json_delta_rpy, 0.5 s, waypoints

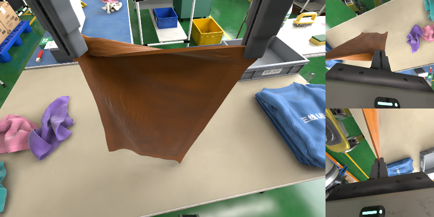R 281 -107 423, 0 -10 -99, 100 0 0, 2. L 283 109 423, 1 -1 -100, 37 93 -1, 4. Base. Head 0 53. Camera 114 0 518, 60 0 -80, 0 -100 0

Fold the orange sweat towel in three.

{"right": {"position": {"x": -8.2, "y": -1.9, "z": 0.4}, "rotation": {"roll": -2.0, "pitch": 0.0, "yaw": 0.0}, "grip": 0.00}, "left": {"position": {"x": -7.2, "y": 2.4, "z": 0.9}, "rotation": {"roll": 1.0, "pitch": 0.5, "yaw": -1.0}, "grip": 0.00}, "base": {"forward": 0.1, "left": 0.0, "turn_left": 0.0}}
